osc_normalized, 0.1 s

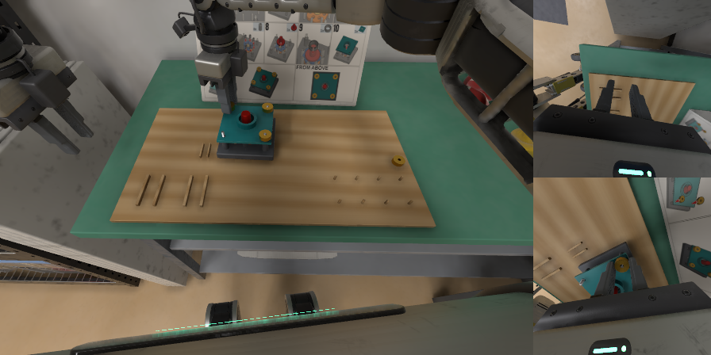R 528 31 78, 0 0 -100, 92 -39 0, 25. L 398 276 127, 0 0 -100, 97 -25 0, 28. Base. Head -6 56. Camera 110 -8 391, 56 -6 -83, -11 -99 0

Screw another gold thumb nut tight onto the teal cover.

[0.000, 0.000, 0.000, 0.000, 0.000, 0.000, 0.29, 0.000, 0.000, 0.000, 0.000, 0.000, 0.000, 0.51, 0.000, 0.000, 0.000, 0.000, 0.000]
